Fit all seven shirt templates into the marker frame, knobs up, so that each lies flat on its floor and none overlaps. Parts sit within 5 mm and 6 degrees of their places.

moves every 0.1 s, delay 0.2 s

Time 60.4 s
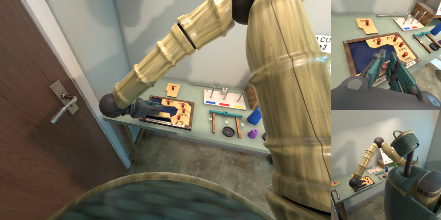C548 R491625360564560548561500420014e549514340

hold
hold
hold
hold
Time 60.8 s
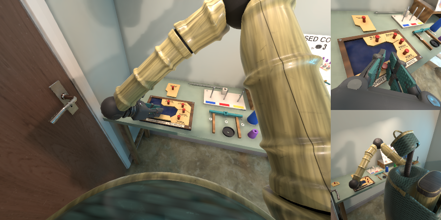C548 R492628360565560547559500419014e546517341

R500500500
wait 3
R499500500
R499501501
R500502501
R500504501
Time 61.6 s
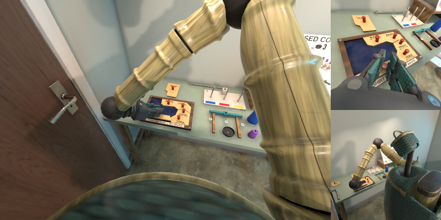C548 R492628360565560547559500419014e546517341

R500505500
R500505499
R500505499
R500504499
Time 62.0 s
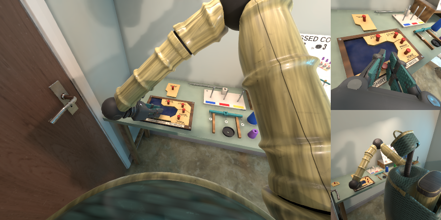C548 R492630361565560547559500419014e546518341

R499503499
hold
R500501500
hold
